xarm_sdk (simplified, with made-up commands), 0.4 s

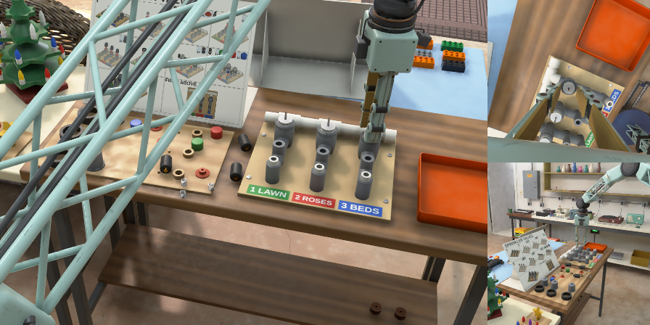R 707 -703 902, 0 0 -100, -98 18 0, 43. Base. Camera -273 -190 1662, 75 -18 -63, -21 -98 3
arm.set_servo_cartesian([707.1, -703.0, 901.9, -179.9, -0.1, -100.4])
arm.set_gripper_position(210)
base.move(0.0, 0.0, 0.0)

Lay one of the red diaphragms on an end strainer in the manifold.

arm.set_servo_cartesian([708.5, -681.3, 944.4, -179.9, -0.1, -100.4])
base.move(0.1, 0.2, 0.0)
